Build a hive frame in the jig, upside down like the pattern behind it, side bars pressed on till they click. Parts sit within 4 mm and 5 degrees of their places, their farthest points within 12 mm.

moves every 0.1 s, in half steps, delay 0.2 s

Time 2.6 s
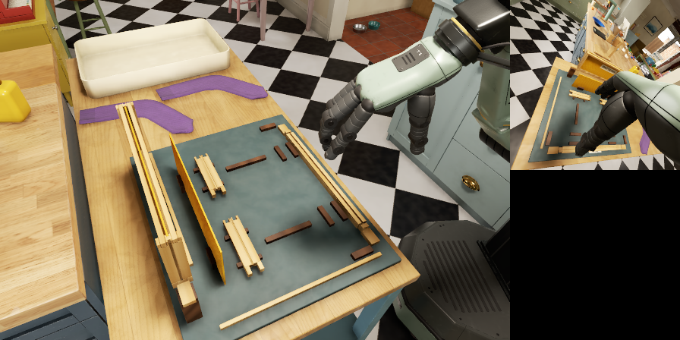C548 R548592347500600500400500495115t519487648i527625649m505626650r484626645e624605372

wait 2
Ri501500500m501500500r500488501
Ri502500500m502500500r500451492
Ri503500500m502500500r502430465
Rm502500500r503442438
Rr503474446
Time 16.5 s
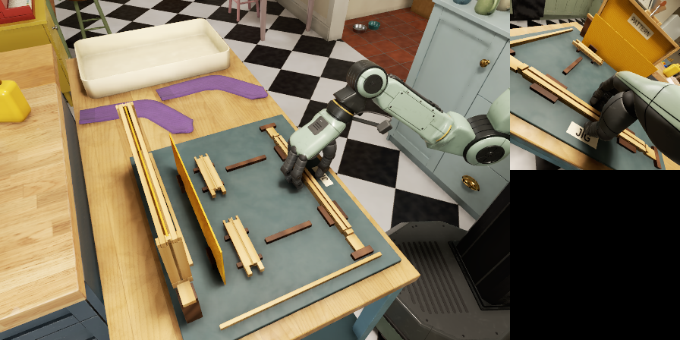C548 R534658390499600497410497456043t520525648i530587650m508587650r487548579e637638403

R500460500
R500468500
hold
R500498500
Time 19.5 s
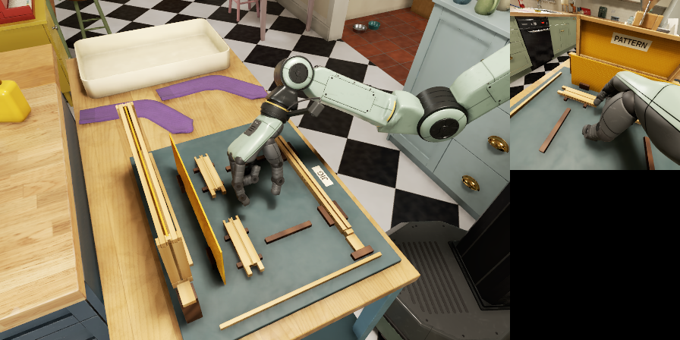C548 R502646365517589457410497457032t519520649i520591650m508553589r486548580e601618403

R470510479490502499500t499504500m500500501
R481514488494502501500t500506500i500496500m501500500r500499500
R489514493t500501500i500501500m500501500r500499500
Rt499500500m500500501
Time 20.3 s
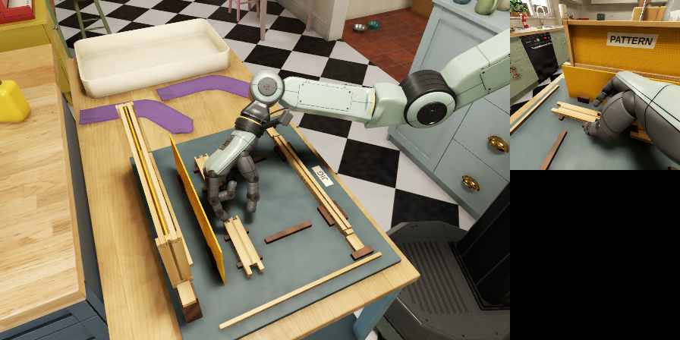C548 R492648357520582446410495458025t519525649i520586650m508553590r486548579e592609402

R487524495
R487532495
R491532495
R496524496t500499500
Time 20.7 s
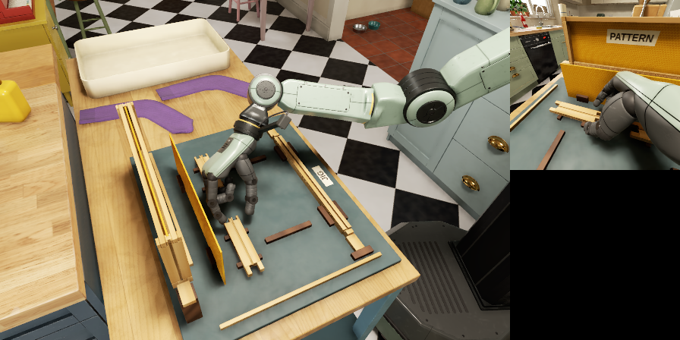C548 R491651357520582446409495458025t519526649i519587650m508553590r486548579e591607402

R498518500
R500510500
hold
R500500500
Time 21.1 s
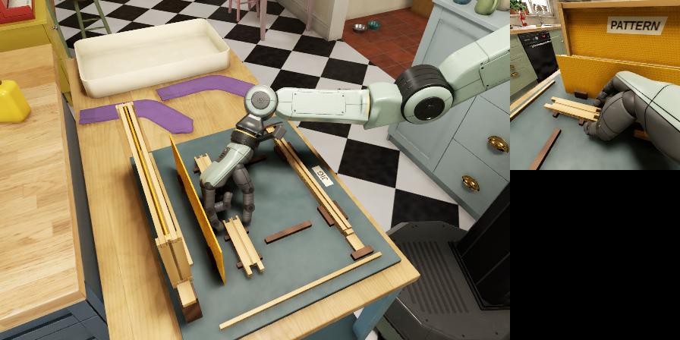C548 R489657356520582446410495458026t519525649i519587650m508553590r486548579e589605402

hold
Rt501502500i500499500
Rt500505500i500496500
Rt500505500
Rt500504500i500496500
Rt500504500i500496500
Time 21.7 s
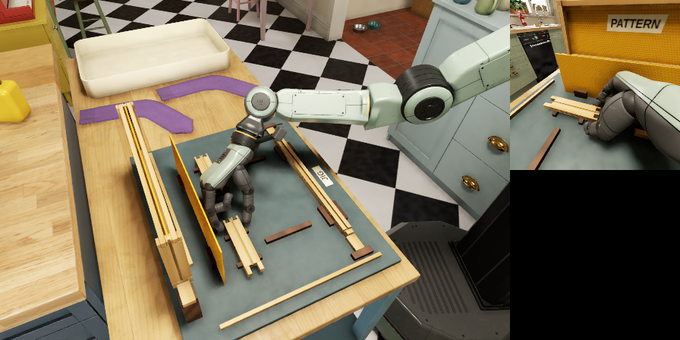C548 R489657356520582447409495458023t519527649i520586650m508553590r486548579e589605402

Ri500496500
Rt501500500i500499500
Rt501514497i502486497m500500498r500501498
Rt503529491i505472491m500499496r500500496
Rt504538485i507463485
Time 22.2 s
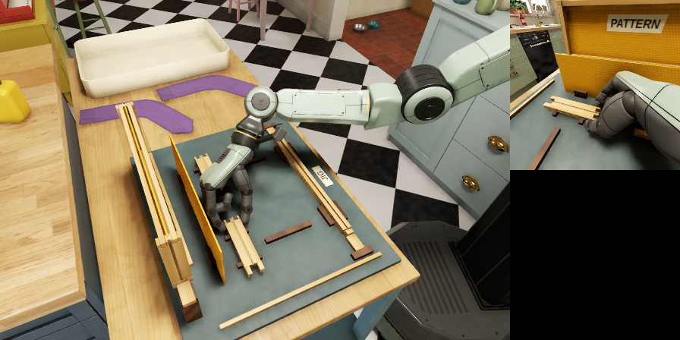C548 R489657356520582447409495458018t520531649i520582650m508552590r486548579e589605402

R500498500m500500496r500500496
R500488500t504538485i507462484m500500496r500500497
R500478500m500500496r500500497
R506470503m500500496r500501497
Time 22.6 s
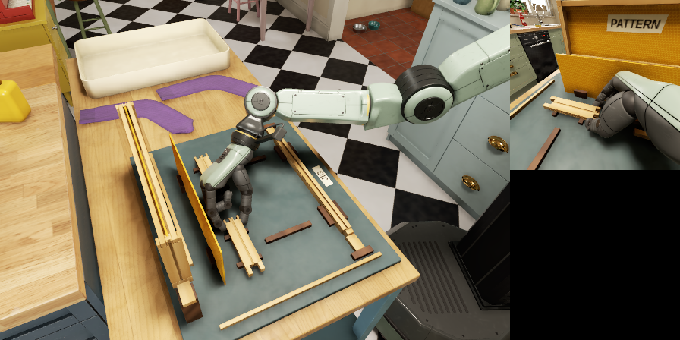C548 R489657356520582447409495458013t520534648i520581650m508552585r486548574e589605402

R511466505
R515472506m500500496r500501497
R515482506
R511492505t506538485m500501497r500501497
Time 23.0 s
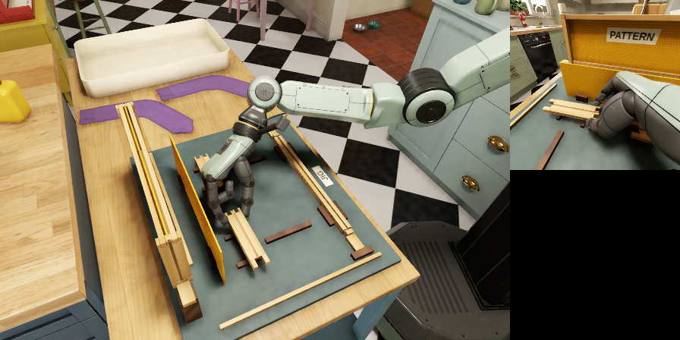C548 R491650357520582447409495458013t518534648i521581650m509552580r486549571e591608402

hold
R500500500
Rt507538485m500501499r500502499
Rr500496502
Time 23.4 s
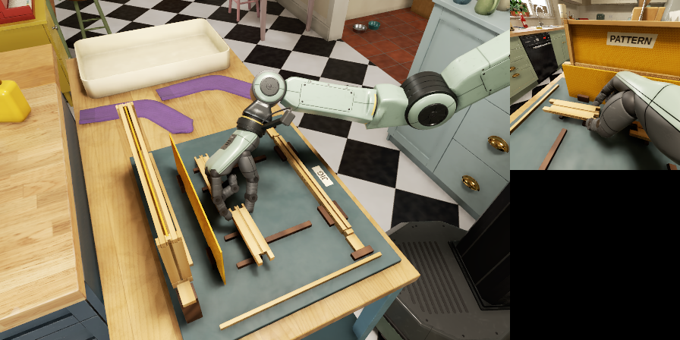C548 R493648358520582447409495458014t518534648i521581650m508553577r486550568e593610402

Rr500496502
Rr500496502
Rt505538485r500498502
hold
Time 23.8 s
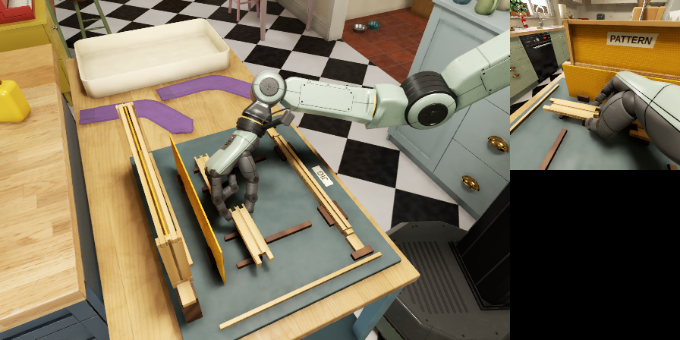C548 R493648358520582447409495458014t519534648i521581650m508554576r486547570e593610403

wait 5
R516492500504502504500
R532482502509502507500
R546476501513502509500
R553472502517502508500
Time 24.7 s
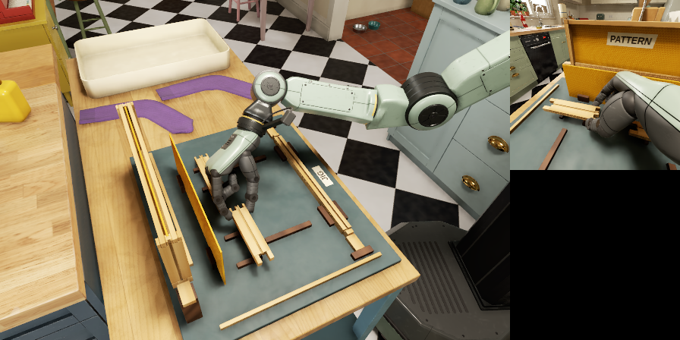C548 R494648358519583448409494458014t519534648i521581650m508554576r487545571e594612402

R557470502519502510500
R561468501521502512500
R564468499521502512500
R568466499524502513500
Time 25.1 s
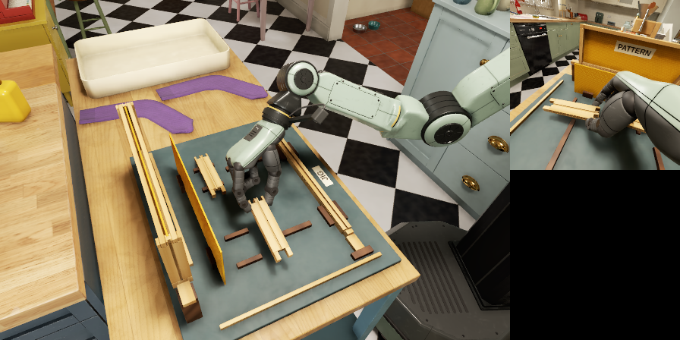C548 R503643359512589456409493460014t519534648i521581650m508554576r487545571e606622400

R572464498528504515500
R574466496530504517500
R574468494530504517500
R572470492530504515500
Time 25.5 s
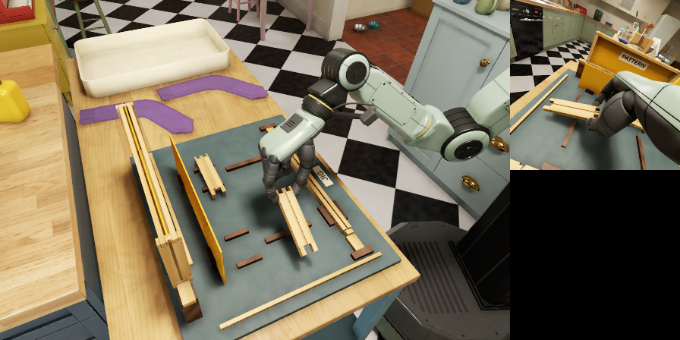C548 R519635360499597476408489461014t519534648i521581650m508554576r487545571e618629396

R566472493530504515500
R561474491530504517500
R559478491532504517500
R555482490532504517500
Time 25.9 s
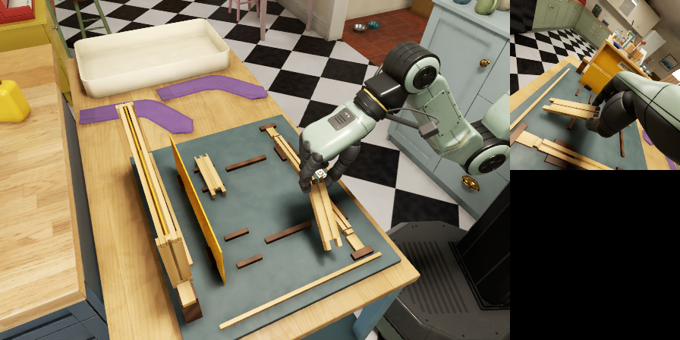C548 R532629359487599495409486462014t519534648i521581650m508554576r487545571e629635391

R549486489530504517500
R545490489530504515500
R541490489532504517500
R535494488530504517500
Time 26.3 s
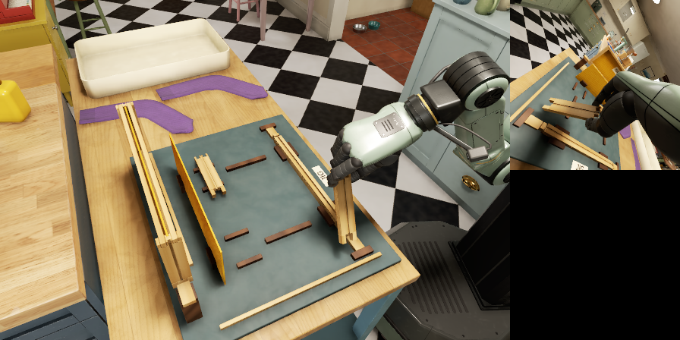C548 R546624358472594521410482462014t519534648i521581650m508554576r487545571e639638387

R531498489530504517500
R527500491530504517500
R525502489528504517500
R523502487526504515500
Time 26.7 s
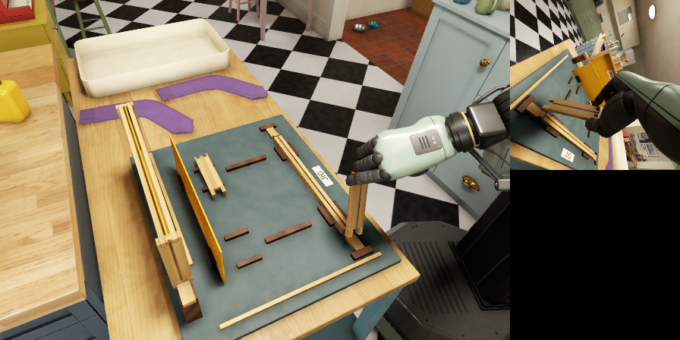C548 R553621357461582542411479460014t519534648i521581650m508554576r487545571e649640385

R521508486524504513500
R517512486519504510500
R513512487515502508500
R509510487511502507500
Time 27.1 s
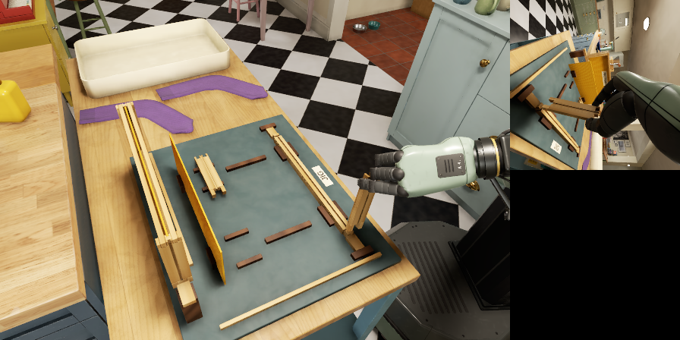C548 R558622355454567559412476458014t519534648i521581650m508554576r487545571e655641387

R505508491506502503500
R504506496504500502500
hold
R500500500
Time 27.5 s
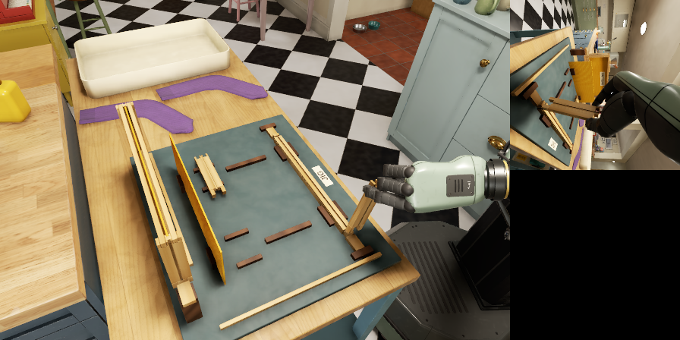C548 R560623353452559565413476458014t519534648i521581650m508554576r487545571e658641387

hold
hold
R500504502502502502500
R500510502505502506500
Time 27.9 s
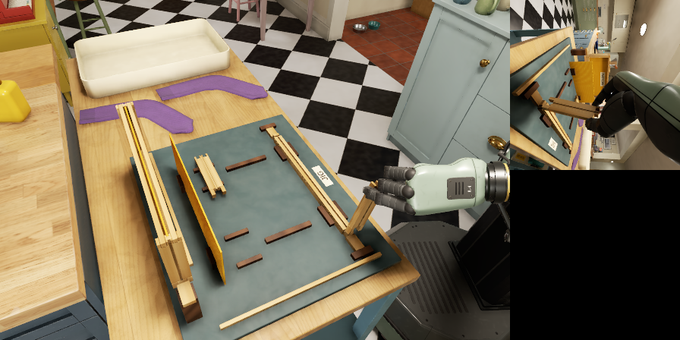C548 R560624352452558566413476457014t519534648i521581650m508554576r487545571e658642387

R502510500
R502508500
R500506500
R498506500
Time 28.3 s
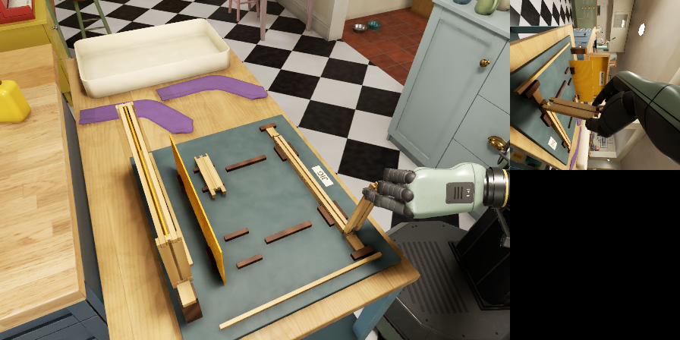C548 R560625353451555567413475457014t519534648i521581650m508554576r487545571e659642388

R498504500
R496504498
R494502497502500498500
R489500495503500494500
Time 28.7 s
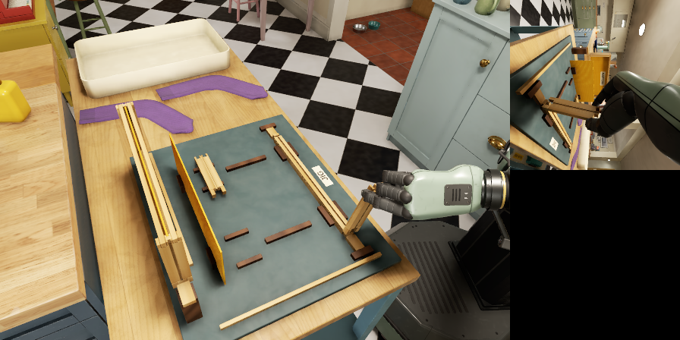C548 R560627353451555567413475457014t519534648i521581650m508554576r487545571e659642389

R479498490506500485500
R470498487510500479500
R475500489510500479500
R483502494506500485500
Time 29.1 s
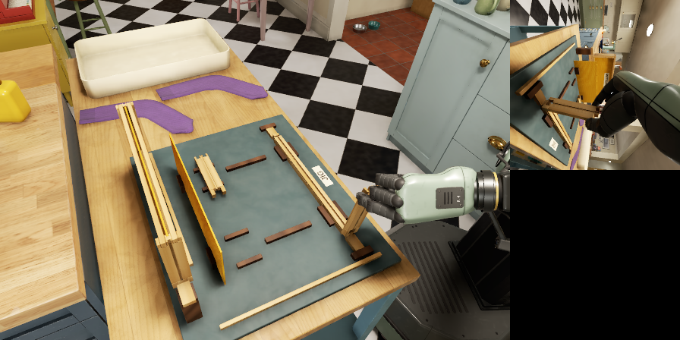C548 R558627352454556569412481457014t519534648i521581650m508554576r487545571e656641385

R490500499505500491500
R494500503502500496500
R498506502500500498500
R500508500
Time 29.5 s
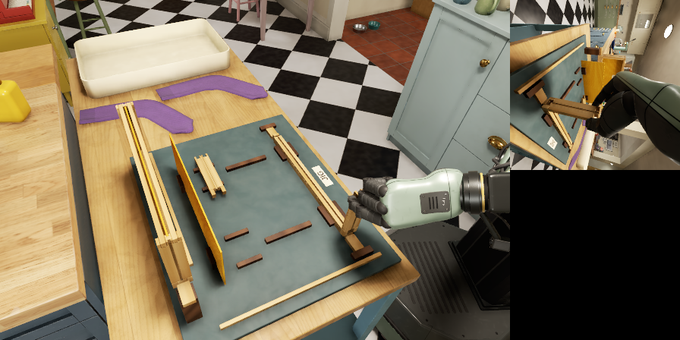C548 R554627350461557573410495456014t519534648i521581650m508554576r487545571e649639379

R502510500
R502510500
R500508500
R500506498
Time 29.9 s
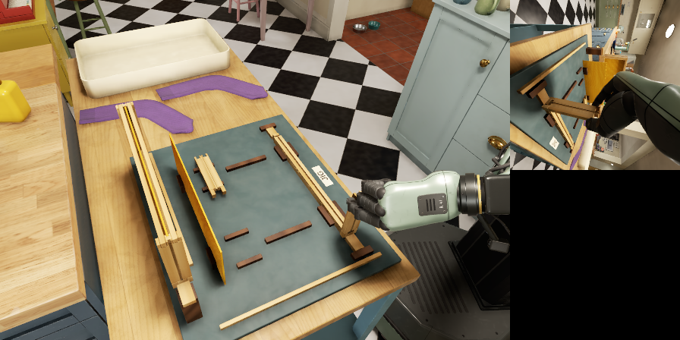C548 R553629350462557573410495456014t519534648i521581650m508554576r487545571e649639379

hold
hold
hold
Rt503520494i503480494
Rt499500500i500499500
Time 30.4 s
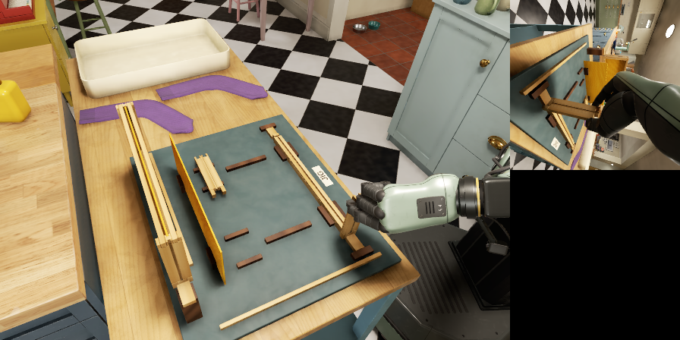C548 R553630350462557573410495456014t519534648i521581650m508554576r487545571e650639380

Rt500499500i500501500
hold
Rt501500500
Ri500500499
Rt500496500i499504500m500500501
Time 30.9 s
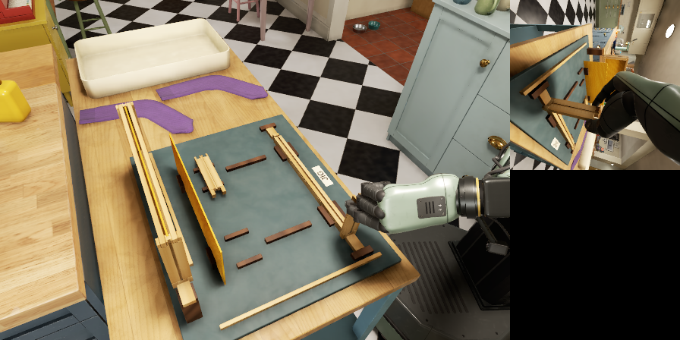C548 R553630350462557573410495456018t518531648i521583650m508554576r487545571e650639380

Rt501490500i499509500m500499506r500501504
Rt501489500i499510500m500498509r500501505
Rt501494500i499505500m500498509r500501505
Rt500499500i499500500m499500507r500502505
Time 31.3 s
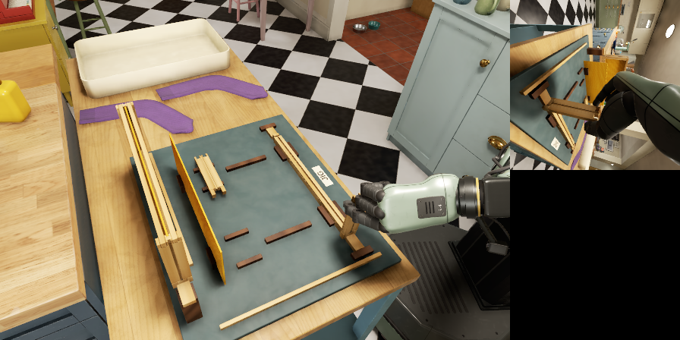C548 R553630350462557573410495456027t519524649i520589650m508553580r487546573e650639380

hold
R500492500m500501503
R500476500i500499500
R498460500498500496500m500500501
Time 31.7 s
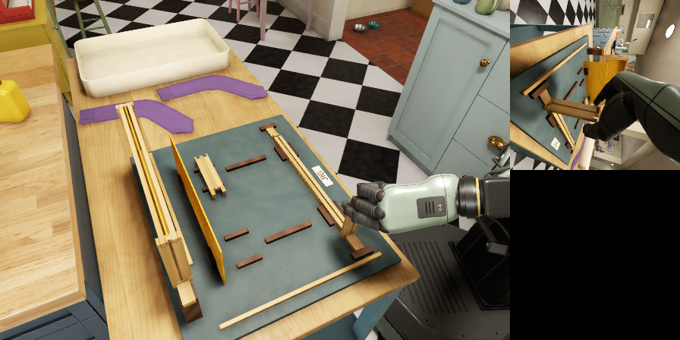C548 R553630350462557573410495456031t519521649i519592650m508552588r486548579e650639380

R496452500491500493500
R492460501481500492500
R488478501474500487500
R486490502470500483500
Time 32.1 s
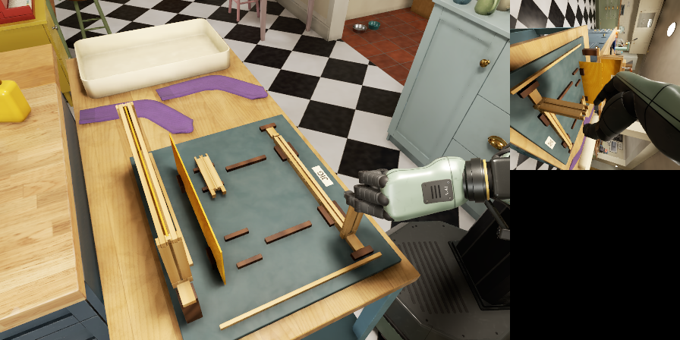C548 R553622350463560571410496456031t519521649i520591650m508552590r486548579e646637376

R484494500470500483500
R486496500470500483500
R486494500468500483500
R486496502468500485500
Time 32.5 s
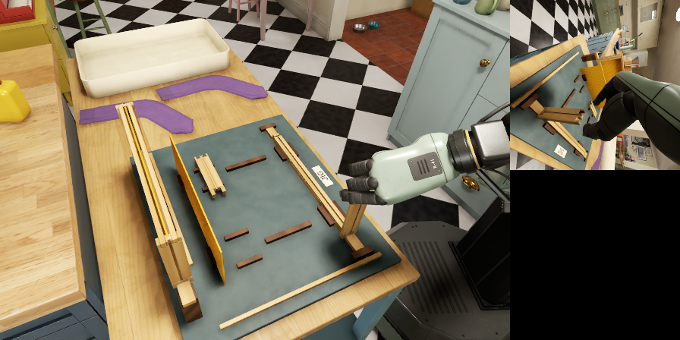C548 R550620349472580554410497457031t519521649i520591650m508552590r486548579e638635374

R484496502470500485500
R484496502470500483500
R484498502468500483500
R486502502470500483500
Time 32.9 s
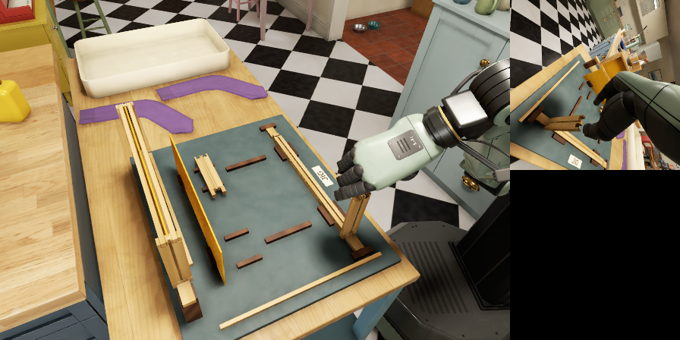C548 R547620348482593533410498457031t519521649i520591650m508552590r486548579e630632375

R488504501472500485500
R488506501475500489500
R490508501479500490500
R492506501483500492500
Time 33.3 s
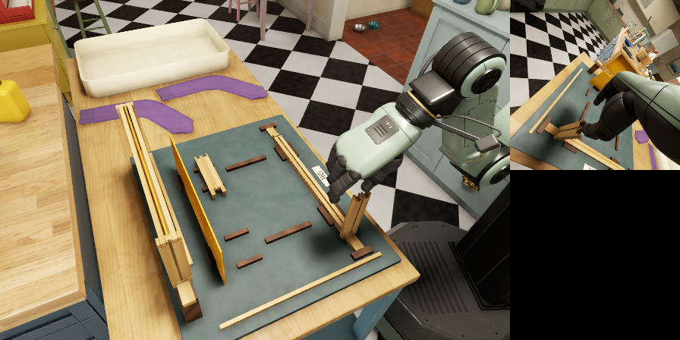C548 R545621348494599512409499458031t519521649i520591650m508552590r486548579e623630380

R494504501489500493500
R496502502494500497500
hold
R500500500
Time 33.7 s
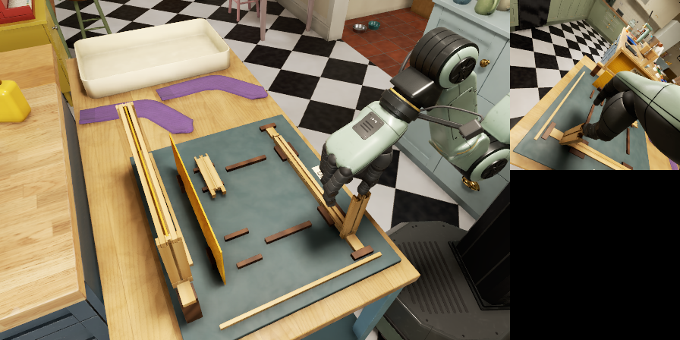C548 R544622347500600501409500458031t519521649i520591650m508552590r486548579e621630383

hold
hold
R502504500
R502508500
R502508500
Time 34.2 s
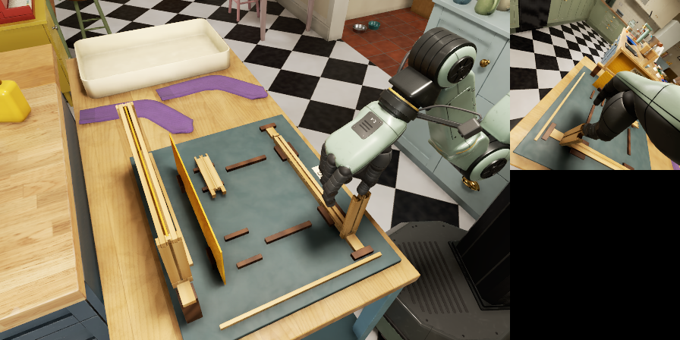C548 R543622347500600500409500458031t519521649i520591650m508552590r486548579e621630384

R502508500
R500512500
R498514500
R498518500
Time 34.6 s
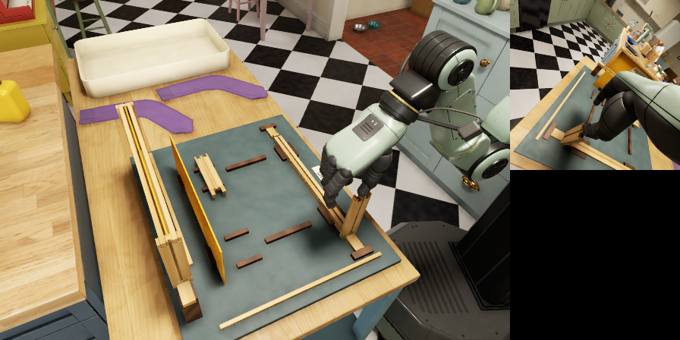C548 R544623347500600500409500458031t519522649i520591650m508552590r486548579e622630384

R500522500
R500524500
R498526500t500498501
R498526500
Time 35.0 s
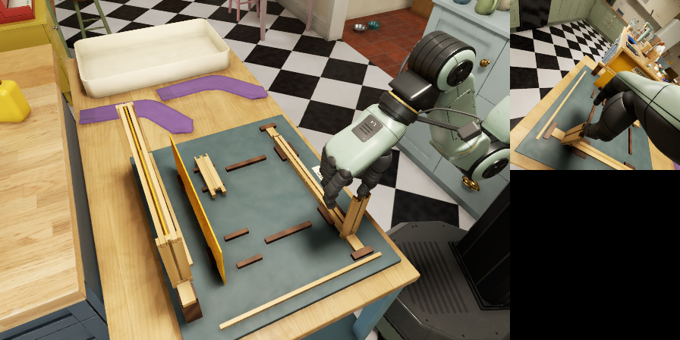C548 R544623347500600500409500458030t519523648i520591650m508552590r486548579e622630384

hold
Rt501498501
hold
R500524500
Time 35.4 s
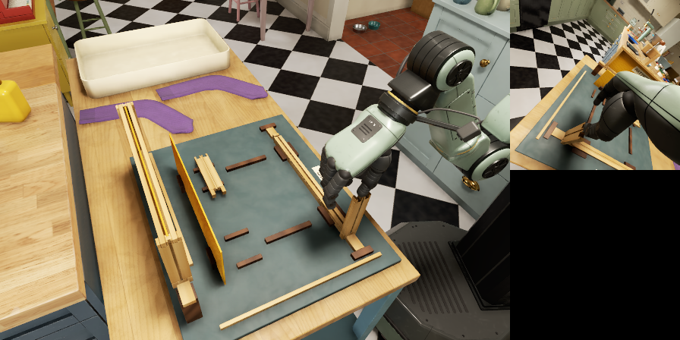C548 R544623347501600500409501458030t519522648i520591650m508552590r486548579e622630384

R500512500
R500498500t501498501
R498484500t501498501
R500472500
R502476502t500501499
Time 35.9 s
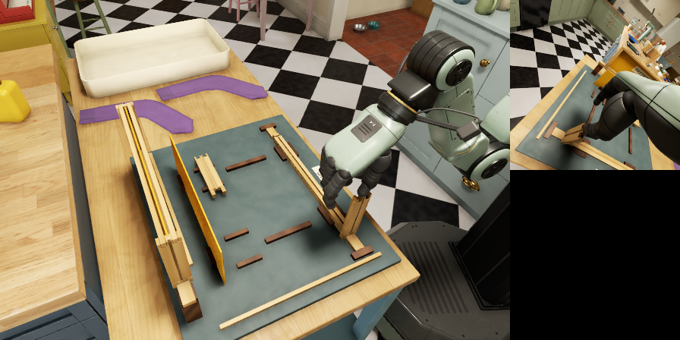C548 R544623347501600500409501458032t519521649i520591650m508552590r486548579e621630384

hold
hold
hold
B501500500
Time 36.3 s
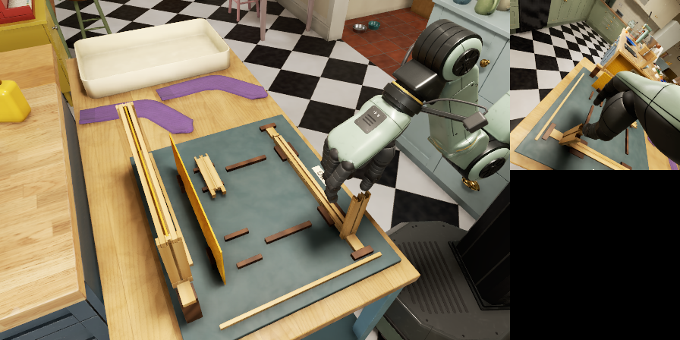C548 R544619347500600500409500458031t520521649i520591650m508552590r486548579e620629383

R500500500 B509500500
B522500500
B534500500
B540500500
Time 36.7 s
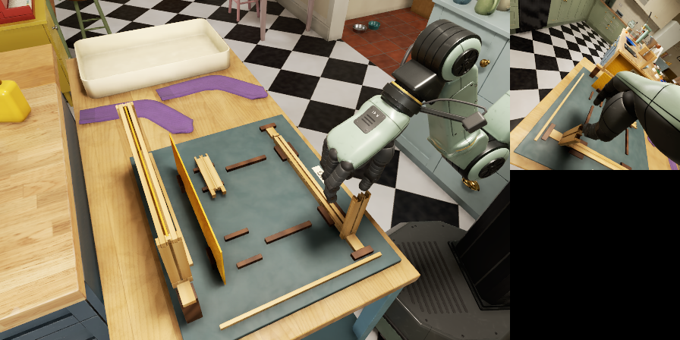C548 R543619347499600500409499458031t520521648i520591650m508552590r486548579e618629383

B537500500
B526500500
B511500500
hold
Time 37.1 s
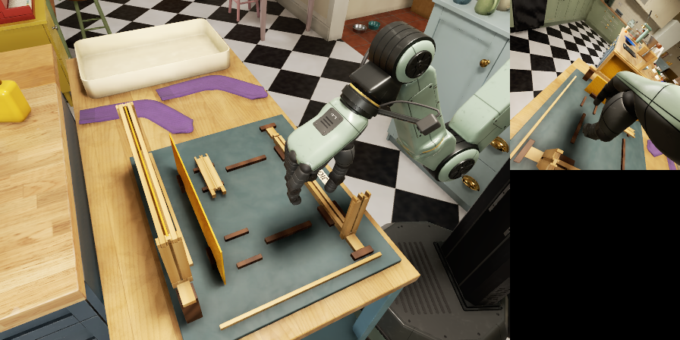C548 R526620346500600500409500458031t520521648i520591650m508552590r486548579e602629382

hold
hold
hold
R485506514t500501500i500498500
